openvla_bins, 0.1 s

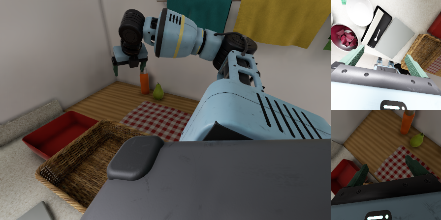R -151 -167 616, -27 36 89, 89 -27 37, 100. L -419 75 -44, 0 80 59, 31 -56 77, 110. Base. Head -72 36. Camera 1389, 0 -81 -59

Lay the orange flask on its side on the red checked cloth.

130 127 141 135 133 135 227 128 128 128 128 128 128 255 128 128 128 128 128
